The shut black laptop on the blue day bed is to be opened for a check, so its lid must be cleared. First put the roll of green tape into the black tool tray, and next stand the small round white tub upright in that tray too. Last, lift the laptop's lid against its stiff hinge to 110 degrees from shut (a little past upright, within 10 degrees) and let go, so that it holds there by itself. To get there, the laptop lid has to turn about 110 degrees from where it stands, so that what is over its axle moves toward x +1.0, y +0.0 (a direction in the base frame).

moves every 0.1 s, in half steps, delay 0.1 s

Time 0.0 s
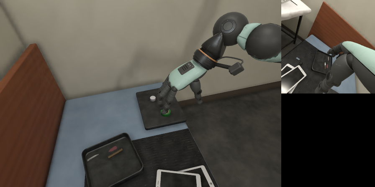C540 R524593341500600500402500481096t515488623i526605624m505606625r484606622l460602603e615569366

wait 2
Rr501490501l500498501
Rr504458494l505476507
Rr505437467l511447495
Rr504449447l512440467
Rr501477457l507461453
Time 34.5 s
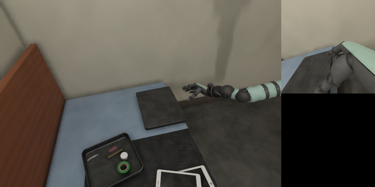C540 R560679451413550499499500600096t515488623i525601626m505606625r484607621l460602603e681637408

hold
hold
hold
hold
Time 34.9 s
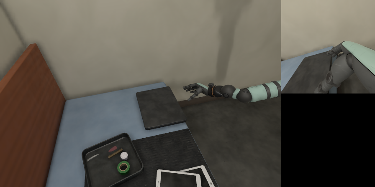C540 R560679451413550499499500600096t515488623i525601626m505606625r484607621l460602603e682637408

hold
hold
R498502501493500500500
R498504501485498498500
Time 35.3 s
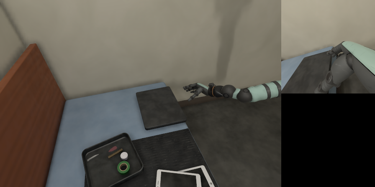C540 R560679450413550499499500600096t515488623i525601626m505606625r484607621l460602603e682637408

R498504504479498496500
R498504504474498495500
R495506503469496495500
R495508503466496495500
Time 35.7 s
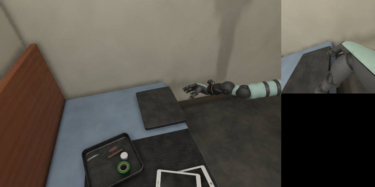C540 R559680451415551488497519598096t515488623i525601626m505606625r484607621l460602603e682637407

R494508506465496496500
R493508504464496494500
R495510503464496494500
R495510503465496496500
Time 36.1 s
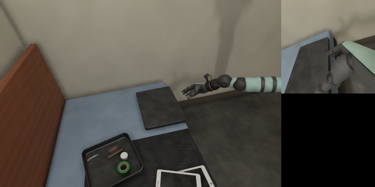C540 R558681451417549474496542591096t515488623i525601626m505606625r484607621l460602603e679638406

R496510505465494496500
R494510506464494494500
R493508504465494493500
R493508504465494493500
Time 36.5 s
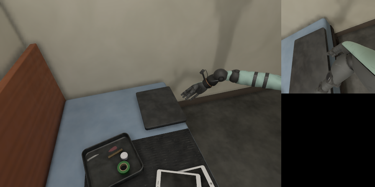C540 R557684451420543459495565576096t515488623i525601626m505606625r484607621l460602603e671638409

R495510503464494494500
R495512503464496494500
R494512501464496494500
R493510500464494494500
